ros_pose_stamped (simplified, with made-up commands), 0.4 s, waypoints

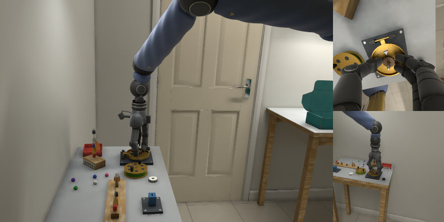R 666 -732 45, 0 1 -100, -56 -83 -1, 31, tips 0 -27 177, 15 26 178, -15 26 178. Base. Camera 1007 336 505, -39 -89 -25, -92 39 5
pose: {position: {x: 0.6656, y: -0.7316, z: 0.0449}, orientation: {x: -0.956, y: 0.294, z: -0.001, w: 0.003}}
gripper: {position: 0.0309}
thumb: {thumb_x: 0.0000, thumb_y: -0.0274, thumb_z: 0.1766}
index: {index_x: 0.0152, index_y: 0.0260, index_z: 0.1776}
middle: {middle_x: -0.0152, middle_y: 0.0261, middle_z: 0.1776}
base: {forward: 0.0000, left: 0.0000, turn_left: 0.000}

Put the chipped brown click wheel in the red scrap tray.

pose: {position: {x: 0.6651, y: -0.7315, z: 0.0431}, orientation: {x: -0.956, y: 0.294, z: 0.000, w: 0.002}}
gripper: {position: 0.0247}
thumb: {thumb_x: 0.0000, thumb_y: -0.0270, thumb_z: 0.1768}
index: {index_x: 0.0152, index_y: 0.0195, index_z: 0.1781}
middle: {middle_x: -0.0152, middle_y: 0.0223, middle_z: 0.1783}
